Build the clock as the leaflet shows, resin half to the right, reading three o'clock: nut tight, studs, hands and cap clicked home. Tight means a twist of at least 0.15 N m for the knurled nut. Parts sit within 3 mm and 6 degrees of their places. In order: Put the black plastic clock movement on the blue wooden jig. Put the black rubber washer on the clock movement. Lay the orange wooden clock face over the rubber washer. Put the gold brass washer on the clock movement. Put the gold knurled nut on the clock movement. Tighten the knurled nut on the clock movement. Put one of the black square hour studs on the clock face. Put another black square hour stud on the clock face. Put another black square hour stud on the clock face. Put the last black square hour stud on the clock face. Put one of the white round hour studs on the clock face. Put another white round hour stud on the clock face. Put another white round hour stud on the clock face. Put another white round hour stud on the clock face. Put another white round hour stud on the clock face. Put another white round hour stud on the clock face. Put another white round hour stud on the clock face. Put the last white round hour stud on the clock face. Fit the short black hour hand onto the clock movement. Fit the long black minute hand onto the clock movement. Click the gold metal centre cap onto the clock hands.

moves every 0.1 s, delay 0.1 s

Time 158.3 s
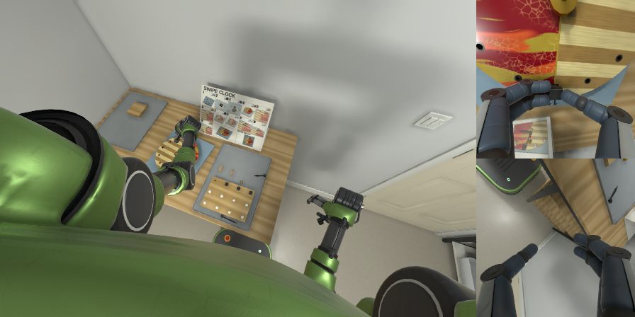C563 R588713295475591534448458574056t500463645i512536647m488536647e548654215 L422731399491599506413489548013t500516628i512485630m488485630e448645307

hold
hold
hold
hold
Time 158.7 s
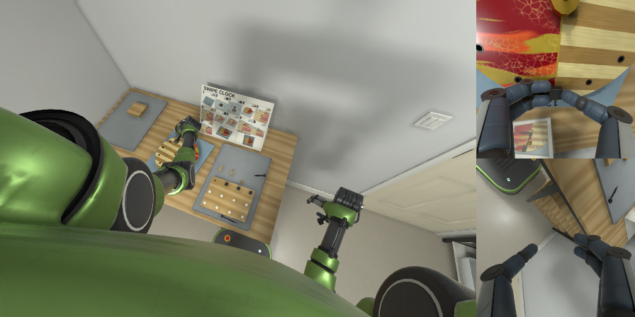C563 R588713295475591535448458574056t500463645i512536647m488536647e548654215 L422732399491599506413489548014t500516628i512485630m488485630e448644307

L500501499
L500503499
L500505499
L500504499
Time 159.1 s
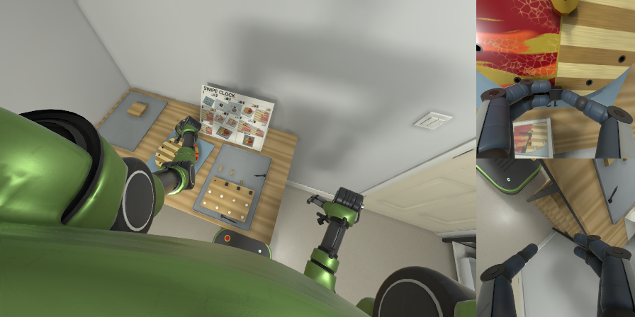C563 R588713295475591535448458574056t500463645i512536647m488536647e548654215 L422732399491599506413489548014t500516628i512485630m488485630e448644308

L500503499
hold
L500500499
L500498499
L500496499
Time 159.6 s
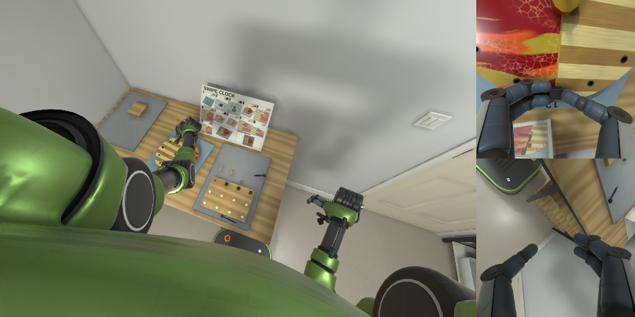C563 R588713296475591535448457574056t500463645i512536647m488536647e548654215 L422733399491599506413489548013t500516628i512485630m488486630e448644309

L500495499
Lt500497499i500505497m500505497
hold
hold
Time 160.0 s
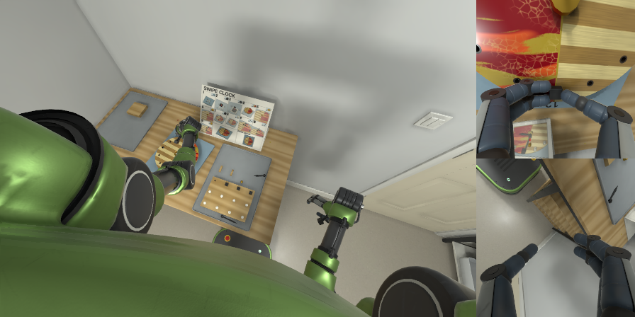C563 R588713295475591534448458574056t500463645i512536647m488536647e548654215 L422732398491599506413489548013t500516628i512485630m488485630e448644307

hold
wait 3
L500500499t500498500i500502499m500502499
L500502499t500501500i500501500m500501500
Lt500502500i500498500m500498500
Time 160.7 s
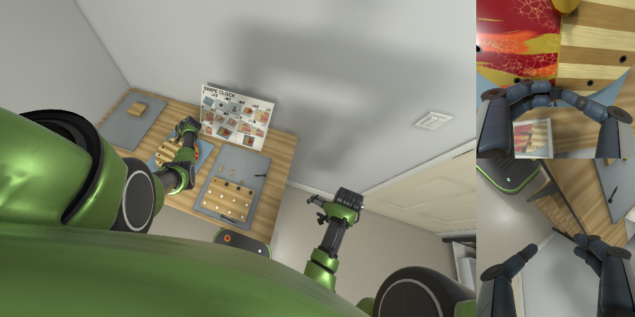C563 R588713295475591534448458574056t500463645i512536647m488536647e548654215 L422732399491599506413489548014t500516629i512485630m488486630e448644307

Lt500503500i500497500m500497500
Lt500504500i500495500m500496500
L500498499t500506500i500494500m500493500
L500495499i500495500
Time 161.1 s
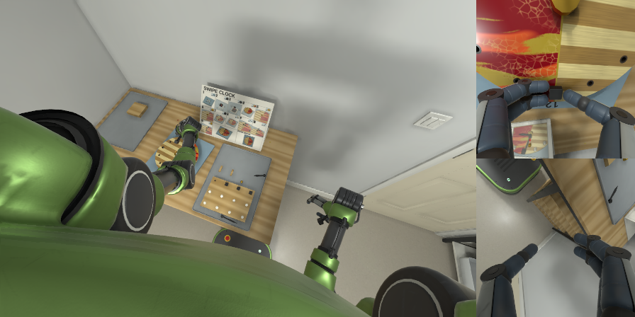C563 R588713295475591535448458574056t500463645i512536647m488536647e548654215 L422733399491599506413489548021t500520629i512482630m488482630e448644308

L500491499
L500485498
L501479498i500499500
L503471495
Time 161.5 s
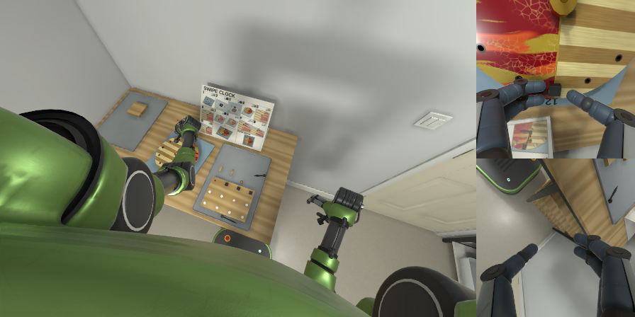C563 R588713295475591534448458574056t500463645i512536647m488536647e548654215 L422730399491599506413489548029t500524629i512478630m488477630e448645307

L509467490500499499500
L522473475499498499500
L537483459498497498500
L549493445497497497500
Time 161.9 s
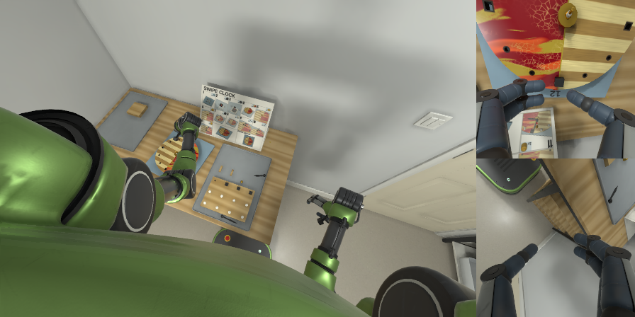C563 R588713295475591534448458574056t500463645i512536647m488536647e548654215 L426721395492599506412490547029t500524629i512478630m488477630e449648300

L555497438497496496500
L557499436498496496500
L558499435498496496500
L558500435498496496500
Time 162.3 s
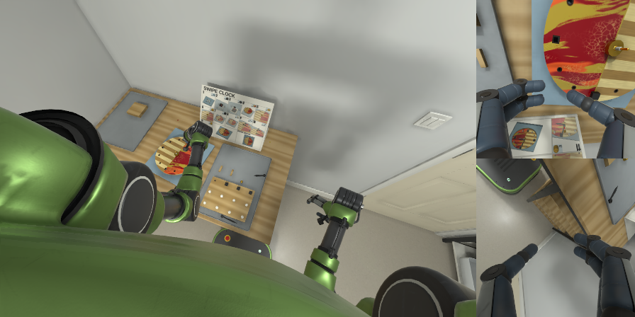C563 R588713295475591534448458574056t500463645i512536647m488536647e548654215 L442720377495600503410494544029t500524629i512478630m488477630e453653284

L558500435497496496500
L558500435497496496500
L558500435497496495500
L558501435498496495500
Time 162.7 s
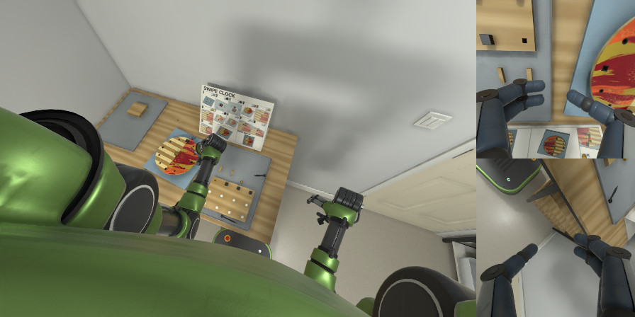C563 R588713296475591534448458574056t500463645i512536647m488536647e548654215 L460720358498600501409498540029t500524629i512478630m488477630e453655269

L556504437498496495500
L550513443498496496500
L541522453498496496500
L528528467498497497500
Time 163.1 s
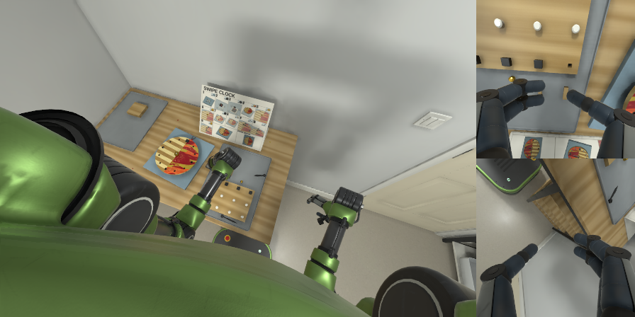C563 R588713296475591535448458574056t500463645i512536647m488536647e548654216 L477722339503600500407502537029t500524629i512478630m488477630e449655260

L516527481
L508519491
hold
L501504498
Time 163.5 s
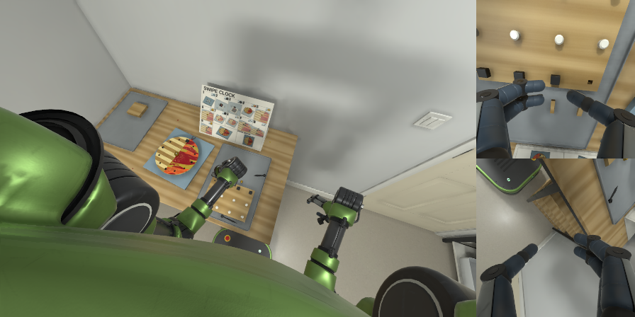C563 R588713296475591534448458574056t500463645i512536647m488536647e548654216 L482729333504600499406504535029t500524629i512478630m488477630e447655259

hold
hold
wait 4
L500509499
L500518500
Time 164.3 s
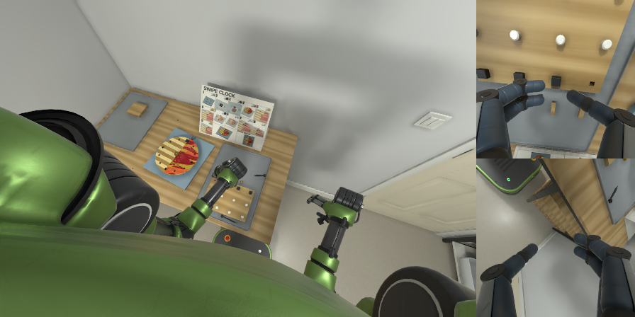C563 R588713296475591534448458574056t500463645i512536647m488536647e548654216 L483730333505600499406505534029t500524629i512478630m488477630e447655259

L500524500499500500500
L500524500
L499521499
L499516499
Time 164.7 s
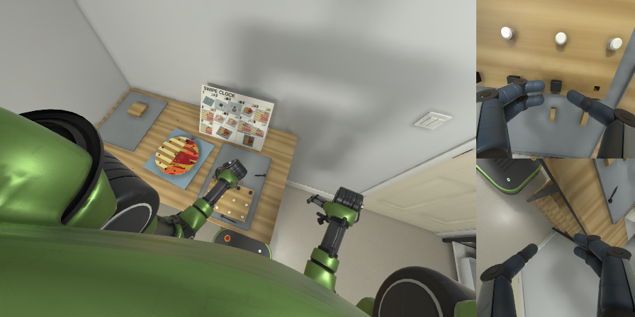C563 R588713296475591535448458574056t500463645i512536647m488536647e548654216 L483736333505600498406505534029t500524629i512478630m488477630e449655261

L499510499
hold
Li500499501
Lt500501501
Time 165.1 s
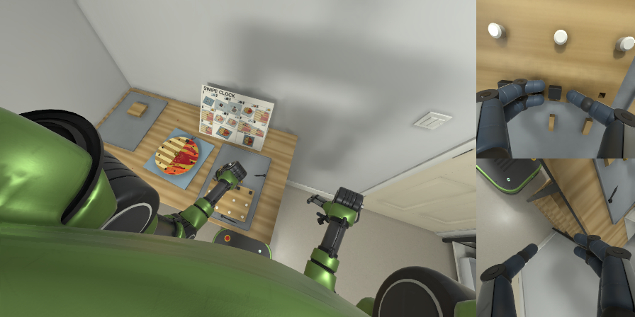C563 R588713296475591535448458574056t500463645i512536647m488536647e548654216 L483740333505600498406505534029t500524629i512478630m488477630e449655262

hold
Lt500501502
Lt500497502i500504500m500504501
L500501499500500499500t500496501i500505500
Lt500496501i500505500m500505501
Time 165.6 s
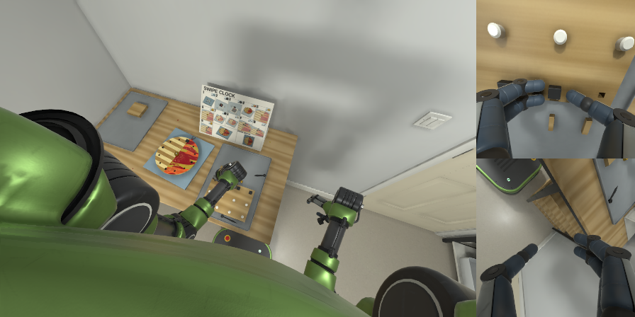C563 R588713296475591535448458574056t500463645i512536647m488536647e548654216 L483740333504600498406505534027t500522629i512478631m488479631e450655262

Lt500495501i500505500m500505500
Lt500496501i500505500m500506500
Lt500496501i500505500m500506500
Lt500496501i500502500m500503500
